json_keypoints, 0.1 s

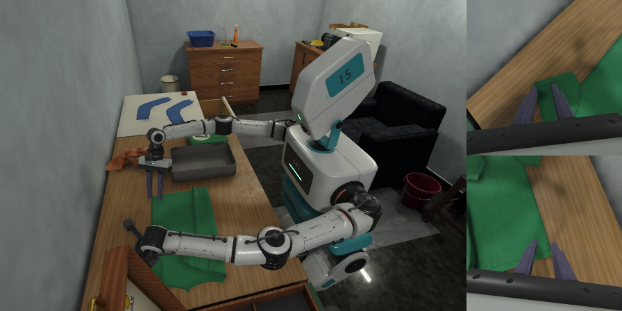R 672 -201 808, 16 34 -93, 90 -44 0, 34. L 745 113 811, 39 -35 -85, -66 -75 1, 34. Base. Camera 567 648 1592, -22 -78 -58, -97 25 2
{"right": {"points": [652.1, -241.1, 919.3, 647.4, -189.0, 808.0, 695.6, -212.6, 807.9]}, "left": {"points": [697.9, 154.9, 912.4, 727.4, 92.4, 810.7, 762.9, 132.8, 810.4]}, "base": [0.0, 0.0, 0.000]}

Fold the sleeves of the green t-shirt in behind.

{"right": {"points": [652.5, -241.3, 916.8, 650.6, -190.5, 805.5, 693.4, -211.6, 805.4]}, "left": {"points": [698.2, 155.2, 910.0, 727.6, 92.8, 808.1, 763.2, 133.2, 807.9]}, "base": [0.1, 0.0, 0.000]}
